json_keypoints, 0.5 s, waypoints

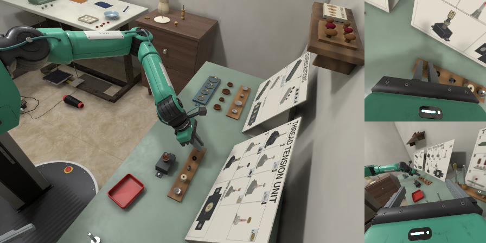R 551 -38 207, 30 95 -7, 94 -30 -17, 110. L 593 509 47, 55 27 -79, 45 -89 0, 14. Camera 795 40 695, -37 59 -72, 79 60 8
{"right": {"points": [516.0, -152.3, 215.6, 490.5, -18.2, 217.8, 612.4, -57.8, 195.9]}, "left": {"points": [526.9, 476.4, 141.8, 600.2, 493.9, 46.9, 585.0, 524.1, 46.7]}}

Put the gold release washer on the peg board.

{"right": {"points": [516.0, -152.2, 215.6, 490.5, -18.1, 217.8, 612.4, -57.6, 195.9]}, "left": {"points": [524.1, 481.5, 133.5, 594.2, 505.1, 38.5, 585.3, 523.0, 38.4]}}
